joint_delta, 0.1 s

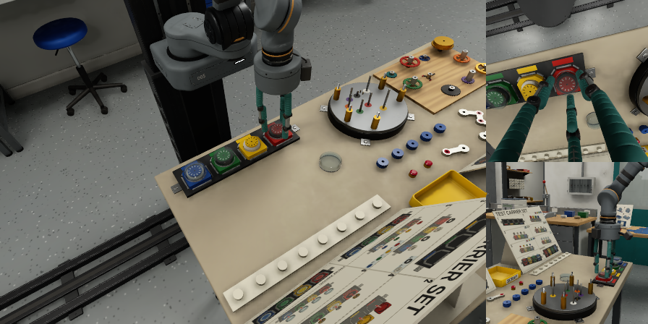R joints -23 25 4 139 -10 43 -43, 425 58 43, 0 1 -100, -50 86 0, 50. Torso joints 703. Base. Camera 906 -279 616, -58 27 -77, 51 86 -8

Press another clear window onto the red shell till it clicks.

R503498500498501508495491 T499 B500500500
